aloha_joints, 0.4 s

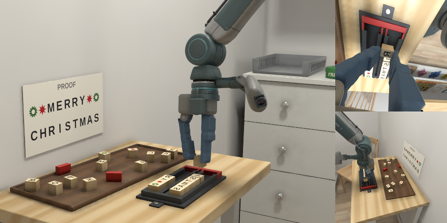R joints -7 25 118 19 43 -93, 472 111 63, -9 21 -97, -99 7 11, 24. Torso joints 120. Camera 57 1133 394, 44 -88 -20, -89 -45 1
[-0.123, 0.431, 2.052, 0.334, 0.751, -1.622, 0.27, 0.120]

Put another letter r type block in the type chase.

[-0.137, 0.423, 2.082, 0.340, 0.743, -1.644, 0.17, 0.120]
